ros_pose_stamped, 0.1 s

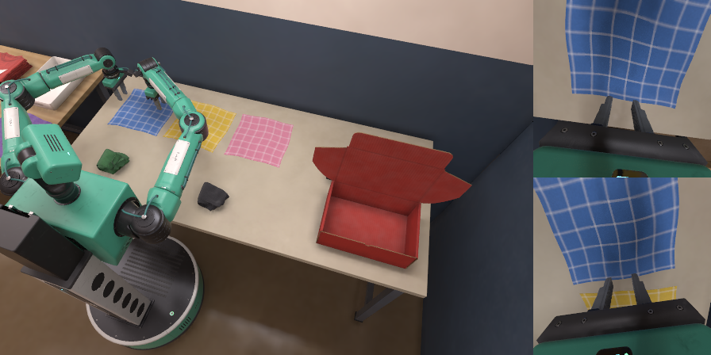R 689 69 892, -1 1 -100, 100 0 -1, 35. L 691 281 888, -1 0 -100, -100 0 1, 35. Base. Camera -249 -738 2019, 52 15 -84, 30 -95 1
right_pose: {position: {x: 0.6886, y: 0.0689, z: 0.8922}, orientation: {x: -0.706, y: -0.708, z: 0.002, w: 0.006}}
right_gripper: {position: 0.0350}
left_pose: {position: {x: 0.6905, y: 0.2809, z: 0.8879}, orientation: {x: 0.707, y: -0.707, z: -0.001, w: 0.004}}
left_gripper: {position: 0.0354}
base: {forward: 0.0000, left: 0.0000, turn_left: 0.000}

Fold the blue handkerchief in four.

right_pose: {position: {x: 0.6871, y: 0.0655, z: 0.8782}, orientation: {x: -0.706, y: -0.708, z: 0.002, w: 0.006}}
left_pose: {position: {x: 0.6864, y: 0.2825, z: 0.8758}, orientation: {x: 0.707, y: -0.707, z: -0.001, w: 0.004}}
base: {forward: 0.0001, left: 0.0001, turn_left: 0.000}
